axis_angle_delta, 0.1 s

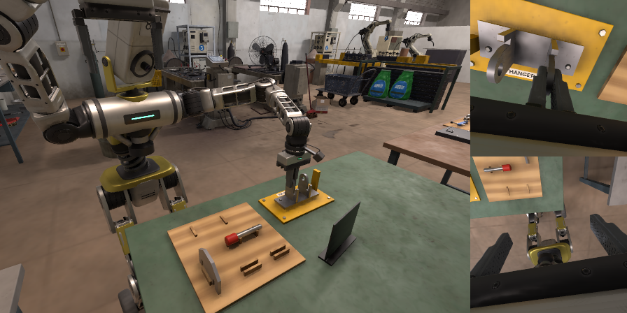R 391 -98 491, 0 0 -100, 0 -100 0, 110. L 471 358 89, 2 1 -100, -13 -99 -1, 8. Base. Camera 891 -241 534, -70 57 -44, 63 78 2

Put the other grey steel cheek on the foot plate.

right position: 0.0 0.0 0.0
left position: 0.0 0.1 0.0; rotation: -0.65 0.76 -0.04 0.8; gripper: 0.0
base: 0.0 0.0 0.0
